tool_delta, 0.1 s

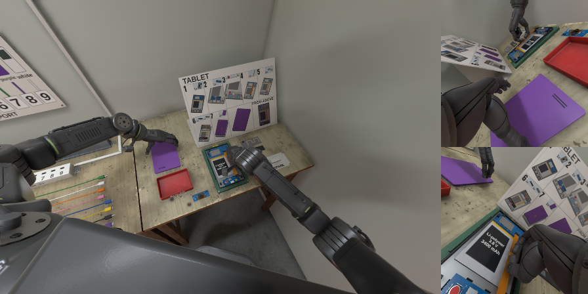R 42 616 360, -3 100 4, -32 -5 95, 0, tips 14 30 90, 15 46 92, 5 38 53, -9 35 47, -18 35 43. L -246 604 416, 1 100 -2, -93 0 -36, 81, tips 12 24 96, 18 -102 96, 3 -103 97, -10 -103 94, -24 -99 77. Base. Head 13 54. Camera 641, 0 81 58, 100 0 0

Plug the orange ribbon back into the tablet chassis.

R501499502500503503501t501507496i501494495m500500500r500500500l501499500 Lt500500500m500500500r500500500l500499499 B500500500
